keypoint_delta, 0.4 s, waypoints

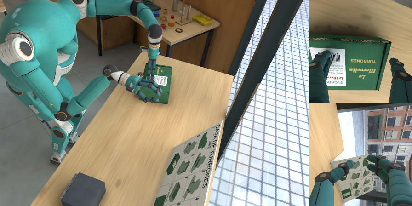R 86 759 810, 91 15 -39, 15 -99 -5, 30, tips 0 -24 145, 12 23 146, -12 23 146. L 73 868 1148, 3 100 3, 11 -3 99, 126, tips 0 76 146, 12 -74 146, -12 -74 147. Base. Camera 959, 7 70 71, 100 -10 0

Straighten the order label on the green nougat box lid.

R502502497499503500500494500t500500500i500500500m500500500 L501513499498499502498502502t500500500i500501501m500501500 B500500500
